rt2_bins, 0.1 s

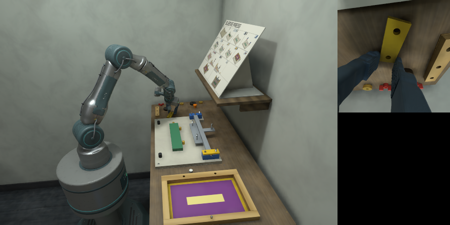R 470 401 821, 2 45 -89, -92 36 16, 28. Base. Camera 404 -854 1491, 4 88 -48, 100 -7 -6

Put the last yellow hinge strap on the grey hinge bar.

0 136 124 136 129 127 110 192 128 128 128
